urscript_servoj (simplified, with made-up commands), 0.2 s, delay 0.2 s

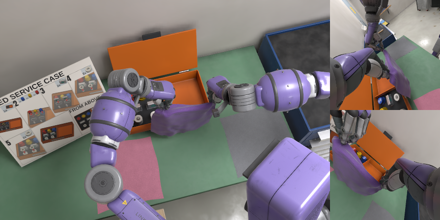R joints 124 38 -101 116 64 -75 81, 499 -70 239, 2 0 -100, 100 4 2, 0, tips 14 39 125, 24 48 125, 6 48 126, -10 43 56. L joints 118 35 -95 71 132 -77 -65, 528 99 268, 0 -2 -100, 13 99 -2, 0, tips 15 -40 126, 21 -52 126, 3 -49 127, -13 -47 122. Torso joints 494. Base. Camera 69 255 1300, 39 -13 -91, -38 -93 -3
right: servoj([2.1641, 0.6586, -1.7581, 2.0165, 1.1167, -1.3147, 1.4129])
right: rq_move(255)
right: set_thumb([0.014, 0.039, 0.125])
right: set_index([0.024, 0.048, 0.125])
right: set_middle([0.006, 0.048, 0.126])
right: set_ring([-0.010, 0.043, 0.056])
left: servoj([2.0652, 0.6114, -1.6550, 1.2342, 2.3066, -1.3400, -1.1320])
left: rq_move(255)
left: set_thumb([0.015, -0.040, 0.126])
left: set_index([0.021, -0.052, 0.126])
left: set_middle([0.003, -0.049, 0.127])
left: set_ring([-0.013, -0.047, 0.122])
set_torso([0.494])
set_base([0.000, 0.000, 0.0000])

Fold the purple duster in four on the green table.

right: servoj([2.1640, 0.6589, -1.7588, 2.0185, 1.1134, -1.3155, 1.4147])
right: set_thumb([0.017, 0.055, 0.119])
right: set_index([0.021, 0.040, 0.122])
right: set_middle([0.005, 0.040, 0.122])
right: set_ring([-0.010, 0.042, 0.056])
left: set_thumb([0.017, -0.061, 0.119])
left: set_index([0.020, -0.040, 0.122])
left: set_middle([0.004, -0.042, 0.123])
set_base([0.000, 0.000, 0.0002])
